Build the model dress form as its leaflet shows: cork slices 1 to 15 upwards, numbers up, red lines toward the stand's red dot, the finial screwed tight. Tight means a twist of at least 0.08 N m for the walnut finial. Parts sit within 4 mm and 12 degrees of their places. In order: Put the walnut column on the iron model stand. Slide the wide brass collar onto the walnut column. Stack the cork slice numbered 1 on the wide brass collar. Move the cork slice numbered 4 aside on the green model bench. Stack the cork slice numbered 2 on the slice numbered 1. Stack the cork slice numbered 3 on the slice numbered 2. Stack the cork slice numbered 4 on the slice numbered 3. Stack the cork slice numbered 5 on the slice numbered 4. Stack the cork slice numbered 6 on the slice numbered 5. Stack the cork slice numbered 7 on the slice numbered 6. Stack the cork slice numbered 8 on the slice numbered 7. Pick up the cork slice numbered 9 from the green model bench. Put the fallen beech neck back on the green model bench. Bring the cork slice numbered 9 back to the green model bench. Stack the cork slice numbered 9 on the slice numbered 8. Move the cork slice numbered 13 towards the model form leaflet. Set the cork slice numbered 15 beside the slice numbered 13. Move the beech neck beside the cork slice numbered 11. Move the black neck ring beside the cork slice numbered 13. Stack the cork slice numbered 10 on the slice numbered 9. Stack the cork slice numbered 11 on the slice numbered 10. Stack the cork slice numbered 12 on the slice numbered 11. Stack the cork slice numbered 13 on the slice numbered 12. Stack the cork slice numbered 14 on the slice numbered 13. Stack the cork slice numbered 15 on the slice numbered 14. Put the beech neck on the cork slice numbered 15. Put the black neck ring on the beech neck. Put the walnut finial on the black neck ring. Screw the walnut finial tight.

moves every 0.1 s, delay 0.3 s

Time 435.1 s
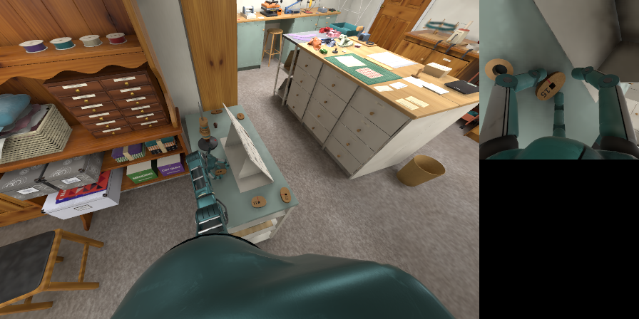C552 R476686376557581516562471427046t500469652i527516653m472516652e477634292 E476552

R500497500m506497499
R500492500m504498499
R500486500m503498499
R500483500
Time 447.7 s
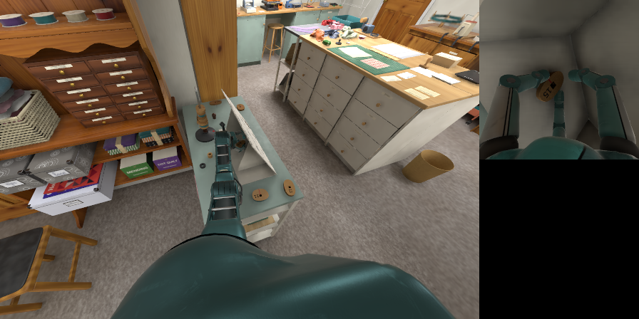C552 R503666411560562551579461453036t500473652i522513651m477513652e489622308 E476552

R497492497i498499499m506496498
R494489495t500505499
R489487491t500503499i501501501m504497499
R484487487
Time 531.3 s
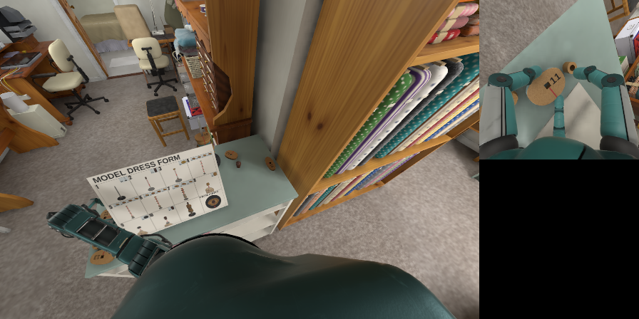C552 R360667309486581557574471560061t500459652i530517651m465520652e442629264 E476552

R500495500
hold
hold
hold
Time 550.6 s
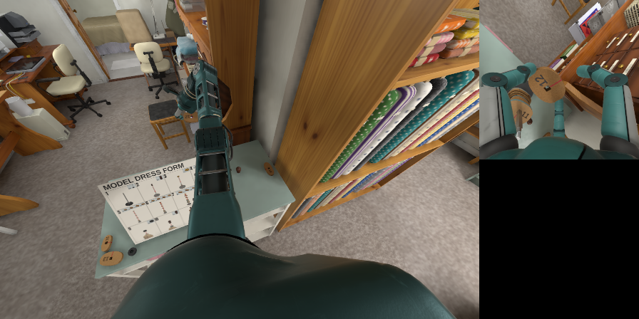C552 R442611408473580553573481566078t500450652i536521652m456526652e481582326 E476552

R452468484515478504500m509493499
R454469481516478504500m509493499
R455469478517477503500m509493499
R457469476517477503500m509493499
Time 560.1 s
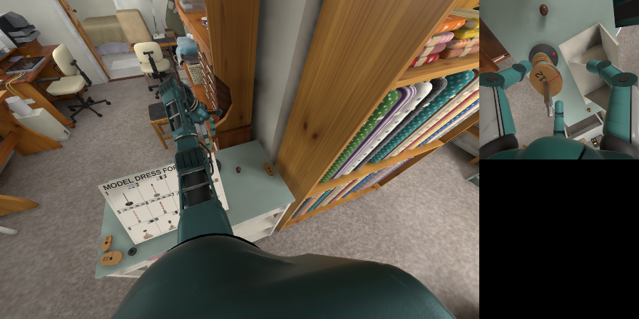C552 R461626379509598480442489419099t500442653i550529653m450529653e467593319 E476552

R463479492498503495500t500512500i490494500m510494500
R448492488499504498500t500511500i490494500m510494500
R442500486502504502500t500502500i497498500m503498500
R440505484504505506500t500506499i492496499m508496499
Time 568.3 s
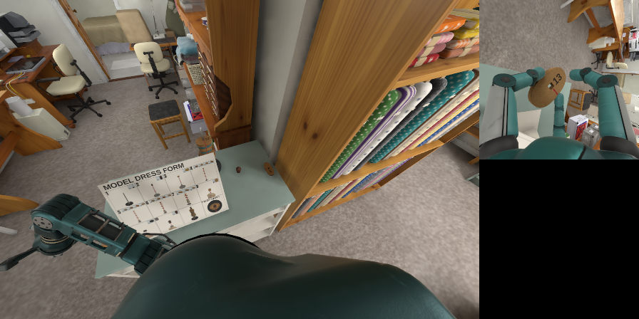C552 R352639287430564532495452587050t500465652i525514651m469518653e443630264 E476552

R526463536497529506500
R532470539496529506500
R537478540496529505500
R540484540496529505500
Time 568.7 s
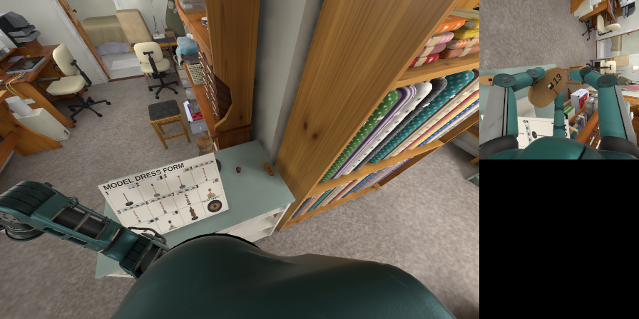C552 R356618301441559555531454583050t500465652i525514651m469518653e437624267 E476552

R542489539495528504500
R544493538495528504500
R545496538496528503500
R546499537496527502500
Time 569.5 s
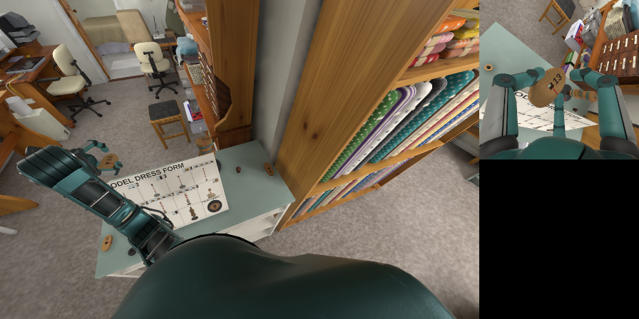C552 R392606334492564576589471534050t500465652i525514651m469518653e440621279 E476552

R551502531497526500500
R551502530498527499500
R552501529498527498500
R552500528498526498500
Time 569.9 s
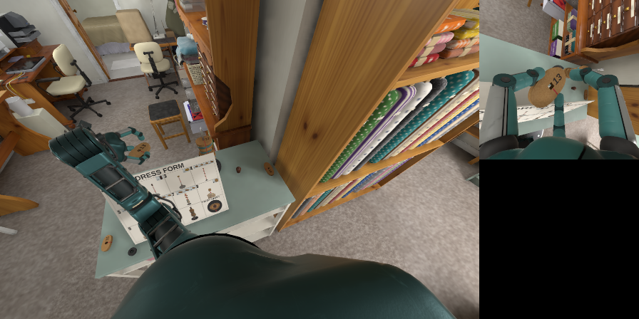C552 R414606349520568570596473498050t500465652i525514651m469518653e445619287 E476552

R552499527498526497500
R551498526498525496500
R543498522499521496500
R532498518500515496500
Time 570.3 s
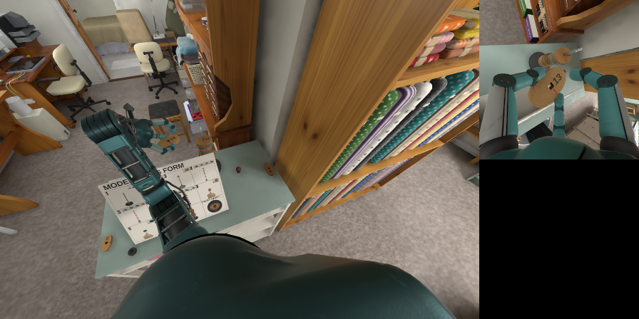C552 R437607361547570554588471462050t500465652i525514651m469518653e450616295 E476552

R520498512500509497500
R510498508500504498500
R504499504
R501500502500500500500
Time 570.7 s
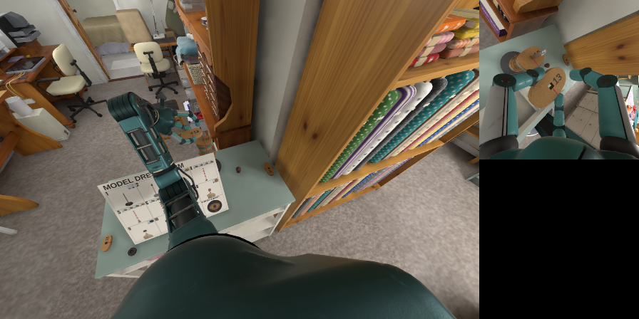C552 R456606370565568535570465438050t500465652i525514651m469518653e455611303 E476552

hold
hold
hold
R500501510
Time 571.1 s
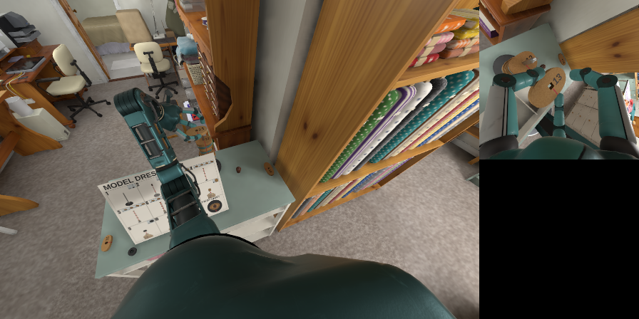C552 R459606372567567532567464435050t500465652i525514651m469518653e456610305 E476552

R500501520
R501502525
R501503524
R500503518
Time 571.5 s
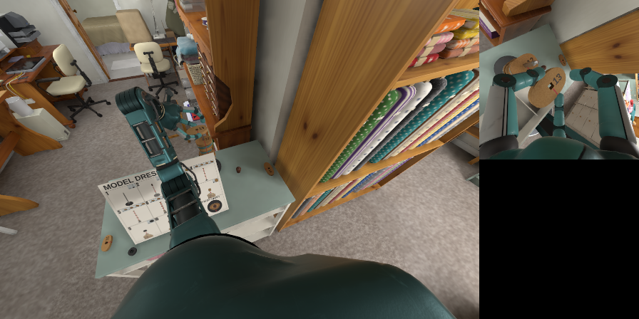C552 R459606375567567532567464435050t500465652i525514651m469518653e456609306 E476552

R500502512
R500500507
R500500503
R500503501
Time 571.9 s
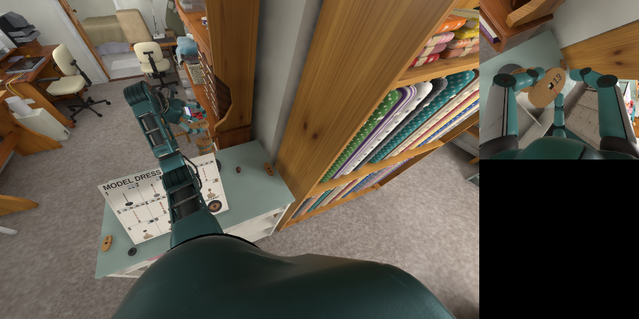C552 R459607384567567532567464435050t500465652i525514651m469518653e458605309 E476552

R500505500
R500507500
R500509500
R500511500
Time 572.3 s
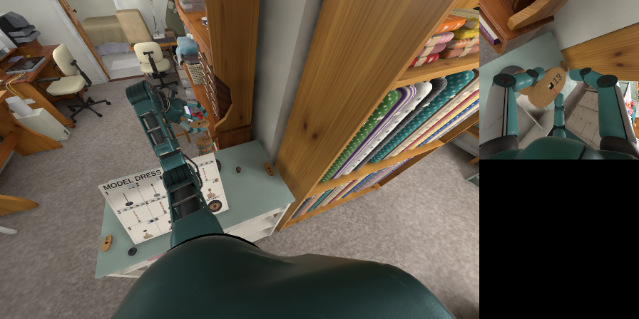C552 R460608385567567532567464435050t500465652i525514651m469518653e458604310 E476552

R500512500
R500514500
R500516500
R501522500498500503500
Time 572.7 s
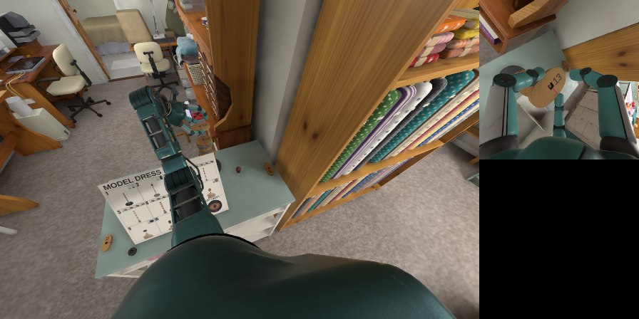C552 R460612385567567532567464435050t500465652i525514651m469518653e459606309 E476552

R501527500497500506500
R501523501498500505500
R501517500
R500513500
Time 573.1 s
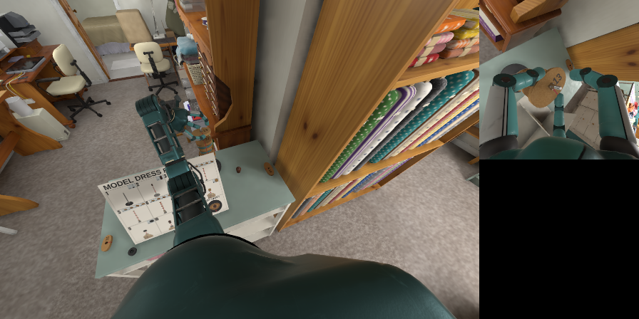C552 R460620385565569531568465436050t500465652i525514651m469518653e460610308 E476552

R500512499
R500507500
hold
hold
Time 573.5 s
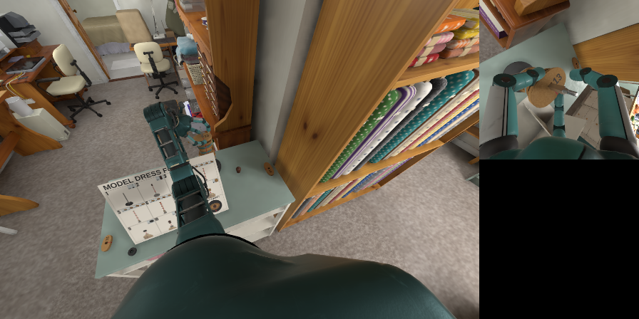C552 R460628385563572530569466436050t500465652i525514651m469518653e462613306 E476552

hold
Rt500502499m503498499
Rt500501500m501500500
Rt500499500i501501500m499501500
Rt500498500i502501500m498501500
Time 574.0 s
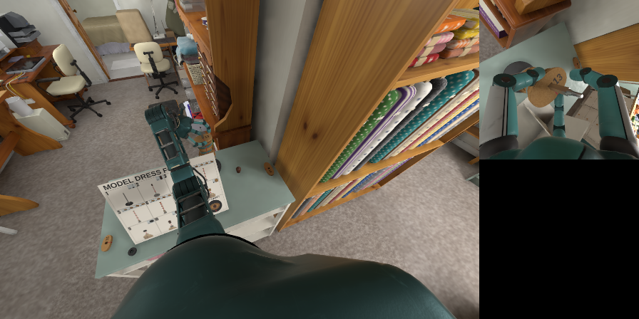C552 R460629385563572530569466436050t500465652i525514651m469518653e463614306 E476552

Rt500498500i503502500m498501500
Rt500497500i503502500m497502500
Rt500497500i507504501m496503500
Rt500498500i507504501m495503500
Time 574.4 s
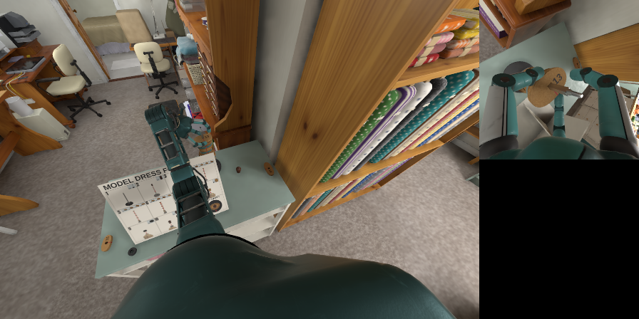C552 R460629385563572530569466436053t500463653i526515651m468519653e463614306 E476552

Rm498501500
Rm501500500
hold
Ri501501500
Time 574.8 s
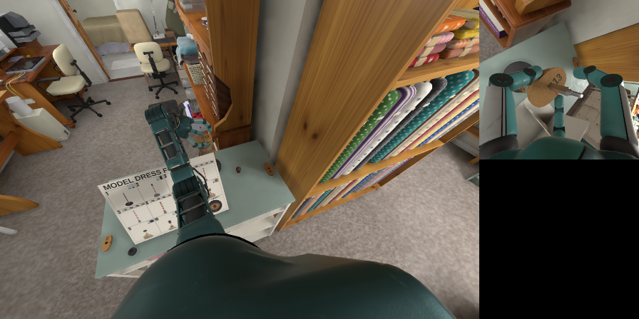C552 R460629385563572530569466436062t500460653i532518652m464521653e463614306 E476552

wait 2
R500497500t500498500i502501500m499501500
R500494500
R500490500
R500487500
R500477500
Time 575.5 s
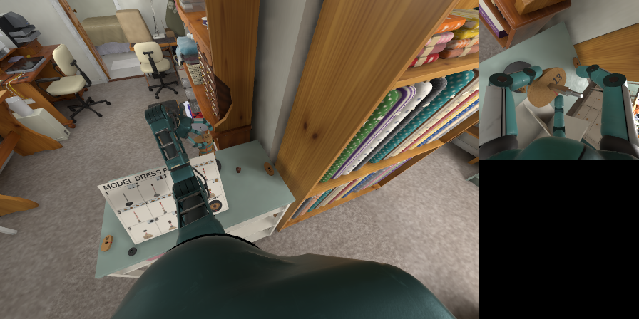C552 R460629385563572530569466436065t500459653i535520652m464521653e463614306 E476552

R500468500
R500462500
R503464501499499499500t500503500i498499500m502499500
R520475507497493492500t500502500m503498500
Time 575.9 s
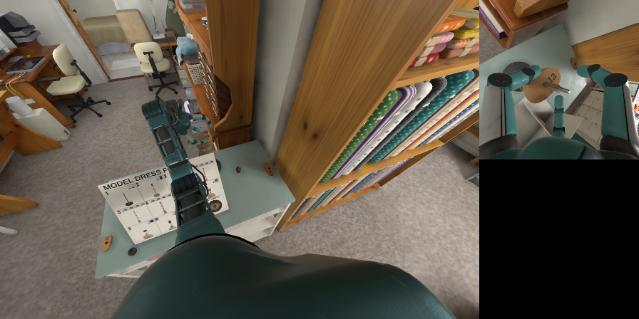C552 R460623385563572530569466436067t500458652i536521652m463521653e462611308 E476552

R539489513494486485500t500505499i494497499m506496499
R549501516491480482500t500501500i499500500m501500500
R551508517490478482500t500504499i496498499m504498499
R549513516490477482500t500500501i500500501m499500500
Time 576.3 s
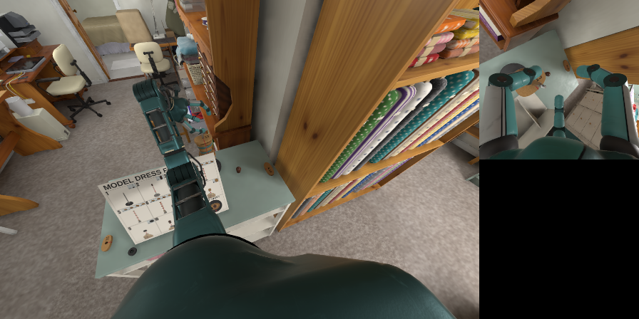C552 R463608387565569532570462440064t500460653i535520652m465520653e461604312 E476552

R546515513490476482500
R541517511490475483500
R538520509489475484500
R535522507489475485500
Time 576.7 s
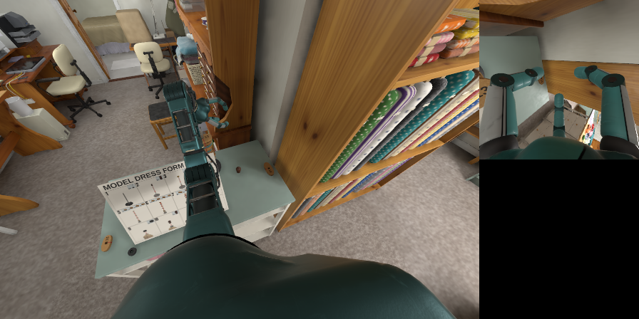C552 R484610394569557544571437470057t500463652i532518652m468518652e472608314 E476552

R532524505489474486500
R528526503489474487500
R526527501489473488500
R522528498489473489500
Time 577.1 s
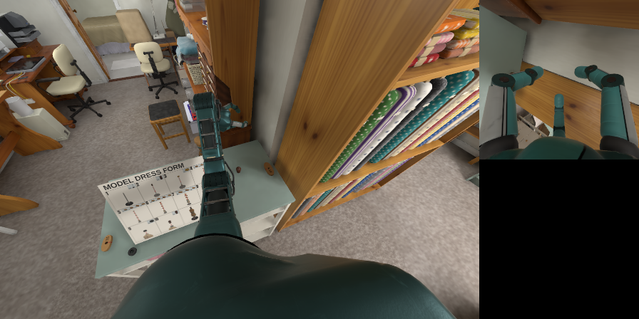C552 R501619398562549561558419506059t500462653i533519653m467519652e484616312 E476552

R520528496490473489500
R517529495490472489500
R515529494490472489500
R513528493491472489500
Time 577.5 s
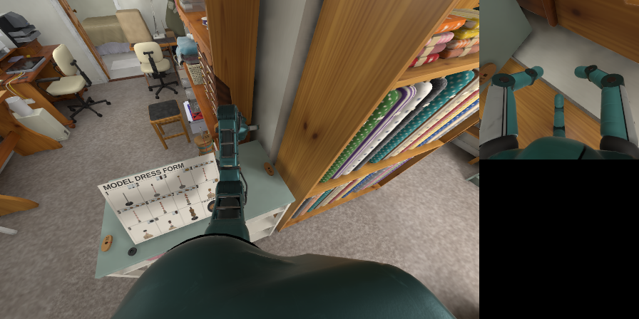C552 R512630399544550574534414538059t500462653i533519653m467519652e494622308 E476552

R513528492491472488500
R512527491491472488500
R512526491492472488500
R513525491492473487500
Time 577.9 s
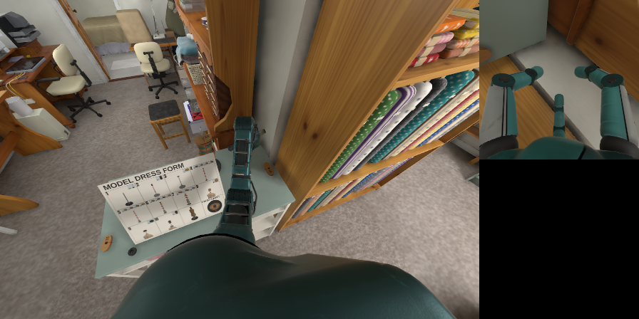C552 R518643397520556580500418557059t500462653i533519653m467519652e501627303 E476552

R514525490491473486500
R515523490491473486500
R517522489491474485500
R519521489490475485500
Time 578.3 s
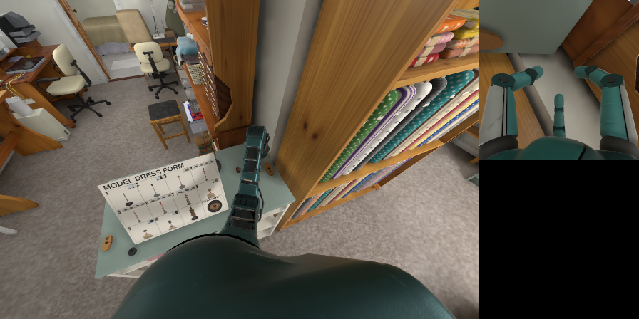C552 R523654393498565576461429559059t500462653i533519653m467519652e506630299 E476552

R521520488489475485500
R523519488489475484500
R524519488489476484500
R521516490491480487500
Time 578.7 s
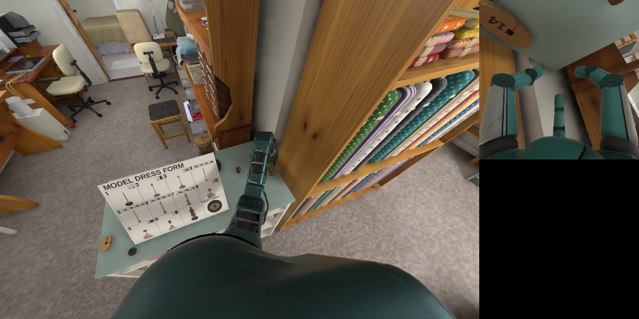C552 R531666387485578561424452543059t500462653i533519653m467519652e510629298 E476552

R517512492492486490500
R511509495495491493500
R506506498497495496500
R502504499
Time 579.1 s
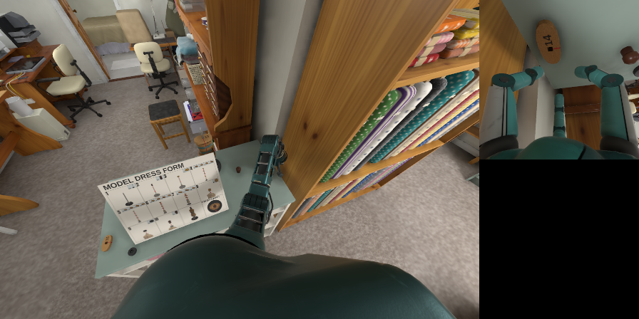C552 R540673382484588545407472522059t500462653i533519653m467519652e513628299 E476552

hold
R500501500
hold
hold
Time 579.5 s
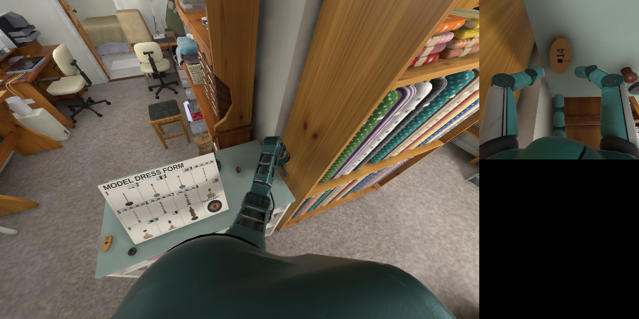C552 R543676381486591538403479515059t500462653i533519653m467519652e513628299 E476552

hold
R497508502
R495516505
R496519506
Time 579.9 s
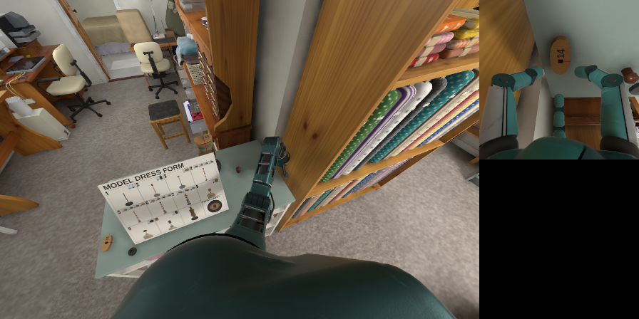C552 R543676381486591538403479515059t500462653i533519653m467519652e513628299 E476552

R498518505
R498515503
R499511502
R499506502
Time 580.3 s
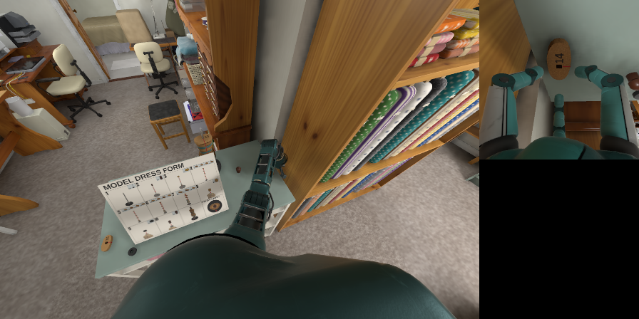C552 R542682383486591538403479515059t500462653i533519653m467519652e513627300 E476552

R500504501
hold
hold
Rt500503500i497498500m502499501
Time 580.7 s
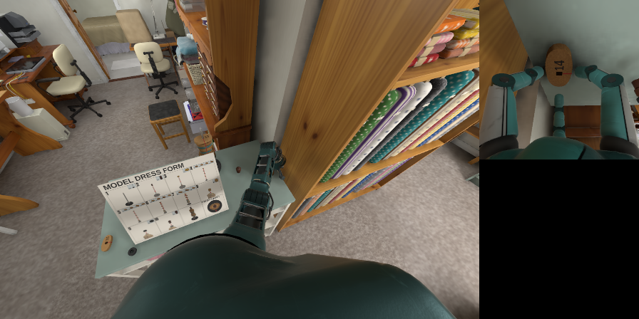C552 R541686384487591538403480515059t500462653i533519653m467519652e513626301 E476552

Rt500509500i492495500m507496501
Rt500511500i490494500m510494500
Rt500504499i495497499m505497499
R499501500t500503498i494497497m504498498
R499498500
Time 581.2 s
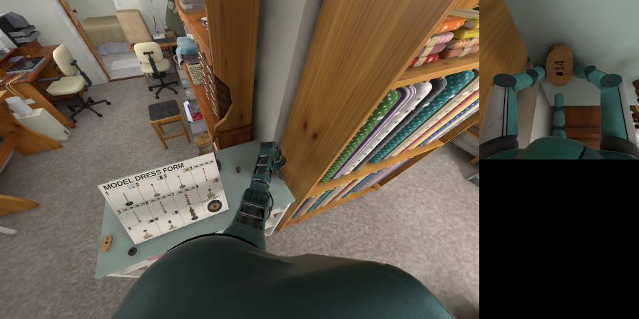C552 R541687384487591538403480515053t500466653i530517653m469518653e513626302 E476552

R500493500i495497498
R500486500t500504499i496498499
R500482500
R500481500
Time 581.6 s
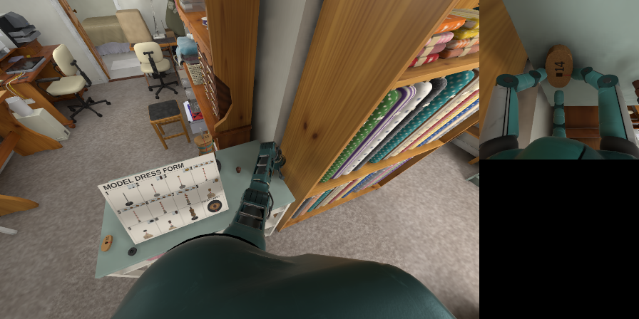C552 R541687384487591538403480515043t500468652i526515652m476514651e513626301 E476552

R500483500
R500488500
R500492500
R500495500
